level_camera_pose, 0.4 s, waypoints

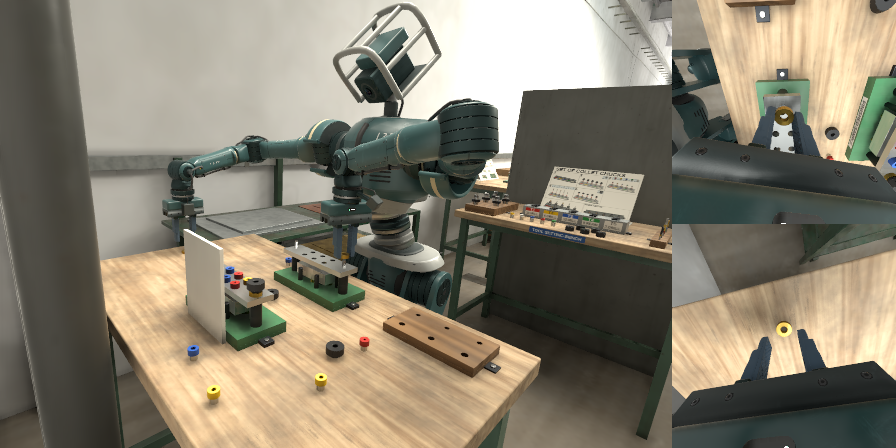R -464 347 1110, 0 100 0, 72 0 69, 38. L 33 272 810, 0 100 0, -88 0 -48, 25. Base. Camera 402, 1 25 97, 100 -5 0
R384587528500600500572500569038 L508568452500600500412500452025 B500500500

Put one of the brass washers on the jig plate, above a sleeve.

R384587527 L508570453501600500412501452000 B499500500
